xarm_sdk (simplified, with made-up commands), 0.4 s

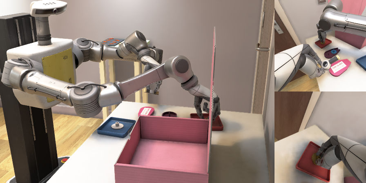R 846 -57 25, 0 0 -100, 95 30 0, 8, tips 17 38 134, 26 64 136, 6 61 135, -11 46 60. L 593 19 81, 2 -40 -92, -100 -5 0, 3, tips 16 -37 134, 17 -64 135, 7 -48 67, -11 -47 60. Base. Camera 1103 -1160 551, -41 84 -35, 90 43 -3
right.set_servo_cartesian([845.6, -57.2, 25.4, -180.0, -0.2, 107.6])
right.set_gripper_position(67)
right.move_thumb(16.5, 38.2, 134.3)
right.move_index(25.8, 64.4, 135.8)
right.move_middle(6.3, 60.9, 135.1)
right.move_ring(-11.2, 46.4, 60.1)
left.set_servo_cartesian([592.7, 18.9, 81.1, 179.9, -23.5, -87.1])
left.set_gripper_position(25)
left.move_thumb(16.4, -37.1, 133.8)
left.move_index(17.5, -64.2, 135.1)
left.move_middle(7.1, -48.4, 67.4)
left.move_ring(-10.8, -46.8, 60.4)
base.move(0.0, 0.0, 0.0)

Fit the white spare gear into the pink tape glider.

right.set_servo_cartesian([842.4, -58.2, 43.6, -180.0, -0.2, 107.6])
right.set_gripper_position(231)
right.move_thumb(14.3, 28.0, 134.3)
right.move_index(25.8, 73.7, 135.7)
right.move_middle(6.3, 74.1, 135.1)
right.move_ring(-11.2, 43.4, 67.3)
left.set_servo_cartesian([592.9, 19.1, 81.1, 179.9, -23.5, -87.1])
left.set_gripper_position(0)
left.move_thumb(18.4, -52.0, 128.8)
left.move_index(19.9, -48.5, 129.2)
left.move_middle(7.1, -48.5, 67.8)
left.move_ring(-10.8, -46.1, 60.5)
